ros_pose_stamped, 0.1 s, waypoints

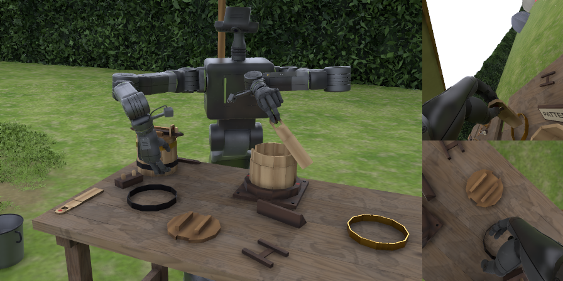R 488 -320 174, -67 44 -60, 61 -13 -78, 54, tips 15 12 124, 24 81 126, 6 81 125, -10 40 66, -21 39 60. L 465 47 297, 59 36 -73, -81 21 -55, 4, tips 15 -38 125, 24 -56 125, 6 -57 125, -10 -42 56, -22 -42 51. Base. Camera 1738 -306 638, -95 10 -31, 11 99 0
right_pose: {position: {x: 0.4880, y: -0.3204, z: 0.1739}, orientation: {x: -0.734, y: -0.511, z: 0.164, w: 0.416}}
right_gripper: {position: 0.0542}
right_thumb: {thumb_x: 0.0145, thumb_y: 0.0119, thumb_z: 0.1243}
right_index: {index_x: 0.0238, index_y: 0.0811, index_z: 0.1255}
right_middle: {middle_x: 0.0060, middle_y: 0.0810, middle_z: 0.1254}
right_ring: {ring_x: -0.0098, ring_y: 0.0403, ring_z: 0.0659}
right_little: {little_x: -0.0211, little_y: 0.0391, little_z: 0.0597}
left_pose: {position: {x: 0.4652, y: 0.0472, z: 0.2967}, orientation: {x: -0.622, y: 0.689, z: -0.071, w: 0.364}}
left_gripper: {position: 0.0037}
left_thumb: {thumb_x: 0.0152, thumb_y: -0.0378, thumb_z: 0.1246}
left_index: {index_x: 0.0241, index_y: -0.0563, index_z: 0.1253}
left_middle: {middle_x: 0.0057, middle_y: -0.0567, middle_z: 0.1252}
left_ring: {ring_x: -0.0099, ring_y: -0.0420, ring_z: 0.0559}
left_little: {little_x: -0.0219, little_y: -0.0421, little_z: 0.0507}
base: {forward: 0.0000, left: 0.0000, turn_left: 0.000}

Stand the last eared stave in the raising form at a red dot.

right_pose: {position: {x: 0.4753, y: -0.3597, z: 0.1624}, orientation: {x: -0.707, y: -0.581, z: 0.149, w: 0.375}}
right_gripper: {position: 0.0539}
right_index: {index_x: 0.0238, index_y: 0.0812, index_z: 0.1255}
right_middle: {middle_x: 0.0060, middle_y: 0.0802, middle_z: 0.1254}
right_ring: {ring_x: -0.0099, ring_y: 0.0403, ring_z: 0.0654}
right_little: {little_x: -0.0208, little_y: 0.0392, little_z: 0.0598}
left_pose: {position: {x: 0.4640, y: 0.0609, z: 0.2973}, orientation: {x: -0.676, y: 0.650, z: -0.068, w: 0.339}}
left_gripper: {position: 0.0000}
left_thumb: {thumb_x: 0.0162, thumb_y: -0.0496, thumb_z: 0.1203}
left_index: {index_x: 0.0228, index_y: -0.0513, index_z: 0.1235}
left_middle: {middle_x: 0.0055, middle_y: -0.0515, middle_z: 0.1227}
left_ring: {ring_x: -0.0104, ring_y: -0.0415, ring_z: 0.0566}
left_little: {little_x: -0.0212, little_y: -0.0413, little_z: 0.0513}
base: {forward: 0.0002, left: 0.0005, turn_left: 0.000}
